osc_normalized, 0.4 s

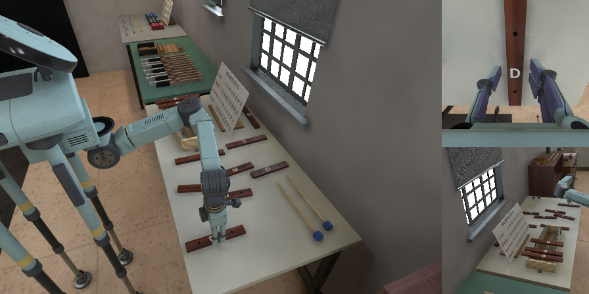R 466 -431 44, 0 0 -100, -18 -98 0, 50. Base. Camera 243 -872 819, 38 68 -63, 87 -50 -1

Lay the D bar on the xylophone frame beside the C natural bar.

[-0.007, 0.000, -0.118, 0.000, 0.000, 0.000, 0.16, 0.000, 0.000, 0.000]
